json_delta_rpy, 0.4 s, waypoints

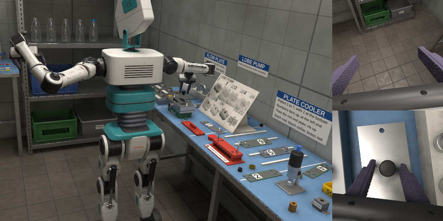R 472 -613 31, 39 -10 -91, -25 -97 0, 52. L 250 523 334, 70 -27 -66, -27 -96 10, 128. Base. Camera -1713 671 833, 83 -43 -36, -43 -90 9

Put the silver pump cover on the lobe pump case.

{"right": {"position": {"x": 0.9, "y": -0.4, "z": -2.4}, "rotation": {"roll": -0.1, "pitch": -0.1, "yaw": -0.1}, "grip": 0.09}, "left": {"position": {"x": 0.1, "y": -0.2, "z": 0.0}}, "base": {"forward": -0.2, "left": 0.0, "turn_left": 0.0}}
